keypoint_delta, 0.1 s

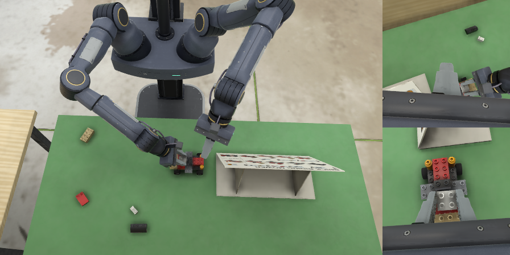R -1 1124 399, 58 82 -2, -5 0 -100, 31. L 70 861 324, -26 81 -53, -90 0 44, 0. Base. Camera 1214, 3 90 44, 100 -3 0

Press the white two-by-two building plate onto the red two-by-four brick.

R498505503498500476502499534 L500500500 B500500500
